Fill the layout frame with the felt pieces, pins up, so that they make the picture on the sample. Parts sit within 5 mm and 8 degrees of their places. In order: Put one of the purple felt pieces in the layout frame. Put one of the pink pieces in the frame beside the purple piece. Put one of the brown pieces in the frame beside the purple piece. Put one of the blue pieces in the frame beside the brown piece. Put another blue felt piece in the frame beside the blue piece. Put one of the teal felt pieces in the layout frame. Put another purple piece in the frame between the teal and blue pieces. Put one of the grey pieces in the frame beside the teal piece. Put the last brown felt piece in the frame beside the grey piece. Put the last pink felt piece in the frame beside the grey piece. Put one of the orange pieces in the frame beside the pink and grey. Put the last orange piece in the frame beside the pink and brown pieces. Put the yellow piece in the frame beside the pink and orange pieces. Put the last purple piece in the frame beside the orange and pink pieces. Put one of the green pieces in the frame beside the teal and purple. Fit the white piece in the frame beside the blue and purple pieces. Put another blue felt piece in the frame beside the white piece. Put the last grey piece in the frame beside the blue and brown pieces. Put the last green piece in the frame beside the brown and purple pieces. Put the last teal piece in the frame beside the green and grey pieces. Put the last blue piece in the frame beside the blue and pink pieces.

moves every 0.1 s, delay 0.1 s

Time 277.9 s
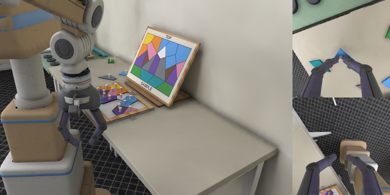C527 R467593376500600500400500492023t500480646i500520646e458497330 L413614600499600501596500529007t500511646i500488646e386497598

L532497457500507500500
L530496456499507500500
L529496455499507500500
L530497455499507500500
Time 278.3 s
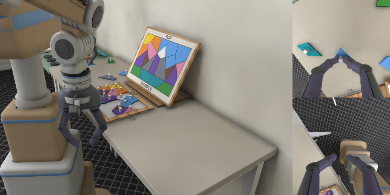C527 R467593376500600500400500492023t500480646i500520646e458497330 L427613583500600501598500519007t500511646i500488646e395501599

L531498457500507500500
L531498458500507500500
L532497458500507500500
L531496458500507500500
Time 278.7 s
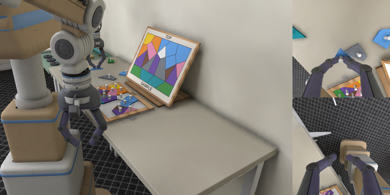C527 R467593376500600500400500492023t500480646i500520646e458497330 L440612565500600501600500509007t500511646i500488646e413509598

L531497456500507500500
L531499457500507501500e554512473
L531501458500507501500
L531499457500507500500e549506465
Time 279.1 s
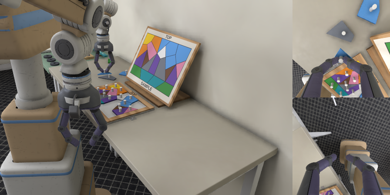C527 R467593376500600500400500492023t500480646i500520646e458497329 L454612547499600501600501499007t500511646i500488646e435515589

L529498457500507499500
L529498457500507499500
L529500458500507500500
L527501463500506500500
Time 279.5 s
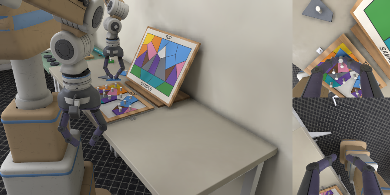C527 R467593375500600500400500492023t500480646i500520646e458497329 L468612529500600501599500488006t500511646i500488646e454518574

L524501466499505500500e523500465
L519500473499505499500
L515500480500504499500
L510503488
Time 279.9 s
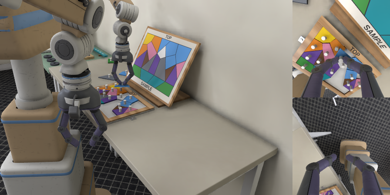C527 R467593375500600500400500492023t500480646i500520646e458497329 L478613514499600501598501480006t500511646i500488646e464519559

L506505494500501499500
L501506498
L499506501
L499505502
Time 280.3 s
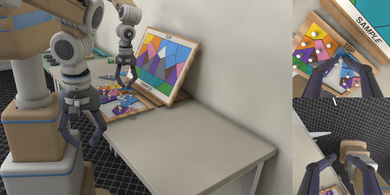C527 R467593375500600500400500492023t500480646i500520646e458497329 L482615510500600501598501478006t500511646i500488646e466520554

L499503502
L499501501
hold
hold
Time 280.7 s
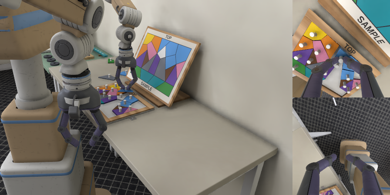C527 R467593375500600500400500492023t500480646i500520646e458497329 L482617511500600501598500478006t500511646i500488646e465521554

hold
hold
L498499501
L498499502
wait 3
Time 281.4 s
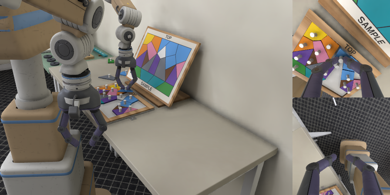C527 R467593375500600500400500492023t500480646i500520646e458497329 L482617511500600501598500478006t500511646i500488646e465521554

L499502501500501500500
L499505502
L498506502
L498505502500501500500
L499504501
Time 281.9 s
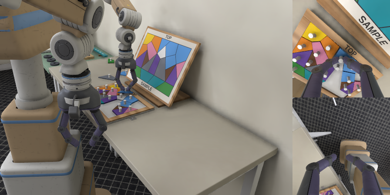C527 R467593375500600500400500492023t500480646i500520646e458497329 L481619511500600501597500477006t500511646i500488646e465523554

L499504501
hold
L498501501
hold
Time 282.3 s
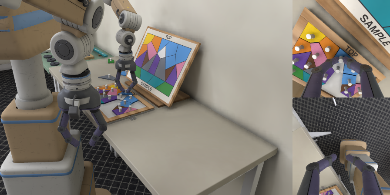C527 R467593375500600500400500492023t500480646i500520646e458497329 L481621512500600501597501476006t500511646i500488646e464524554

L498499501
hold
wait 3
L499501501
L499503501
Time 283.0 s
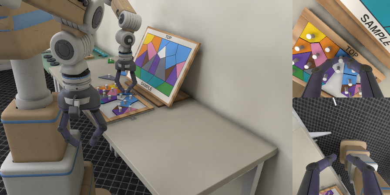C527 R467593375500600500400500492023t500480646i500520646e458497329 L481621512500600501597501476006t500511646i500488646e464524554

L500503500
L500501500
L499500500499499500500
L499500500
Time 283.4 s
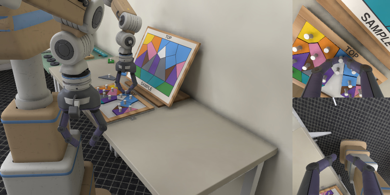C527 R467593375500600500400500492023t500480646i500520646e458497329 L481623511500600501597501476006t500511646i500488646e464525553

L499500501
hold
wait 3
L499498501
hold
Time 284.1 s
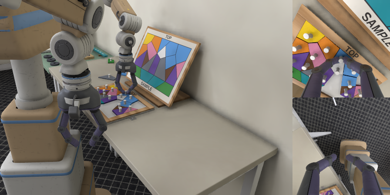C527 R467593375500600500400500492023t500480646i500520646e458497329 L481623511499600500597501477006t500511646i500488646e464525553

hold
hold
Lt500499499i500502499
Lt500501500i500501500
Lt500502500i500498500
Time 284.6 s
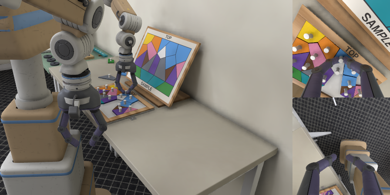C527 R467593375500600500400500492023t500480646i500520646e458497329 L482623511499600500597501477007t500511646i500488646e464525554

Lt500504500i500496500
Lt500508500i500492500
Lt500506500i500494500
hold
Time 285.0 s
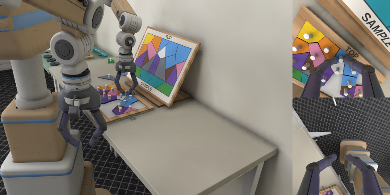C527 R467593375500600500400500492023t500480646i500520646e458497329 L482623511499600500597501477018t500518646i500483646e464525554

Lt500501500
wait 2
L498493501
L498487501
L498481502
